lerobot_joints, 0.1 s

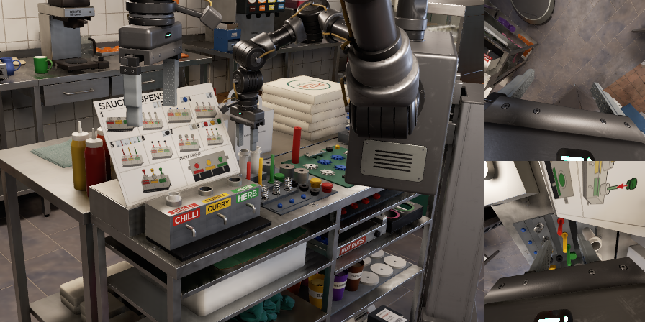R joints 106 48 -129 98 -64 6 -102, 507 -415 167, -2 -3 -100, 87 -50 0, 49. L joints -6 142 9 102 -75 50 117, 386 500 524, 0 0 -100, 0 100 0, 110. Torso joints 919. Base. Camera 23 1252 746, 27 -90 -34, -95 -30 3
{"right_j1.pos": 106.1, "right_j2.pos": 47.8, "right_j3.pos": -128.7, "right_j4.pos": 98.4, "right_j5.pos": -64.4, "right_j6.pos": 6.2, "right_j7.pos": -101.8, "right_grip.pos": 44, "left_j1.pos": -5.5, "left_j2.pos": 142.3, "left_j3.pos": 8.8, "left_j4.pos": 102.3, "left_j5.pos": -74.6, "left_j6.pos": 50.3, "left_j7.pos": 116.6, "left_grip.pos": 100, "t1.pos": 919.4, "forward.pos": 0.0, "left.pos": 0.0, "turn_left.pos": 0.0}

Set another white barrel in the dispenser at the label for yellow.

{"right_j1.pos": 104.2, "right_j2.pos": 51.3, "right_j3.pos": -127.9, "right_j4.pos": 88.2, "right_j5.pos": -64.1, "right_j6.pos": 9.0, "right_j7.pos": -135.6, "right_grip.pos": 44, "left_j1.pos": -5.8, "left_j2.pos": 142.2, "left_j3.pos": 8.9, "left_j4.pos": 102.3, "left_j5.pos": -74.5, "left_j6.pos": 50.1, "left_j7.pos": 116.7, "left_grip.pos": 100, "t1.pos": 920.4, "forward.pos": 0.0, "left.pos": 0.0, "turn_left.pos": 0.0}
